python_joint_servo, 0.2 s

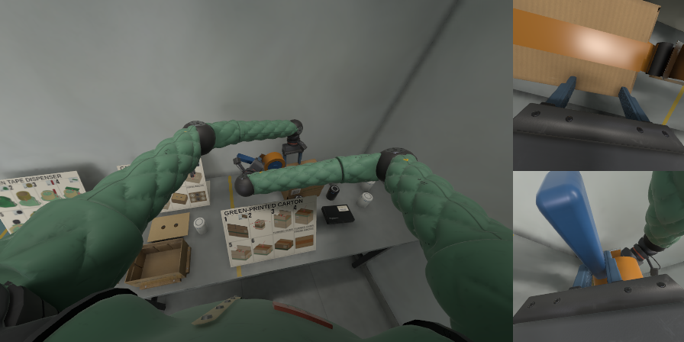R joints 70 21 -105 112 -6 -101 -134, 737 52 1091, 94 -14 -30, 19 -52 83, 22. L joints 75 4 -98 57 96 -79 -109, 864 -139 973, -24 -8 -97, -34 94 0, 78. Torso joints 915. Base. Camera 145 6 1673, 67 6 -74, 9 -100 0
right.servo_j([1.227, 0.366, -1.833, 1.963, -0.099, -1.755, -2.341])
right.gripper.move(0.022)
left.servo_j([1.310, 0.078, -1.706, 0.991, 1.673, -1.372, -1.906])
left.gripper.move(0.078)
torso.move(0.915)
base.move(0.000, 0.000, 0.000)

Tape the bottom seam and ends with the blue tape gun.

right.servo_j([1.227, 0.381, -1.836, 1.964, -0.104, -1.744, -2.338])
right.gripper.move(0.000)
left.servo_j([1.301, 0.076, -1.707, 0.984, 1.672, -1.363, -1.910])
